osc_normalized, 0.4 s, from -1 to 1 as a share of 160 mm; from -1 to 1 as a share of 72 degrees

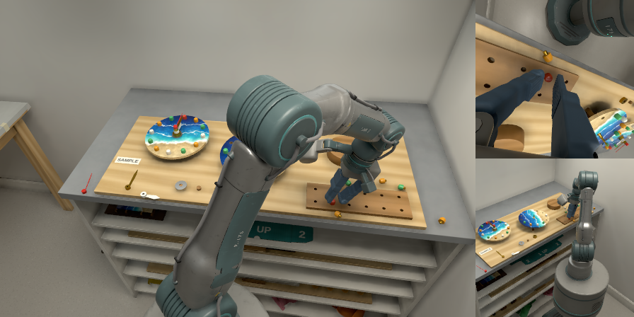R 407 -265 55, -6 29 -95, -17 94 30, 20. Base. Camera -201 -171 789, 68 19 -71, 21 -98 -5

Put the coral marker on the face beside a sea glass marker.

[-0.002, 0.010, -0.099, 0.000, 0.000, 0.000, 0.56, 0.000, 0.000, 0.000]
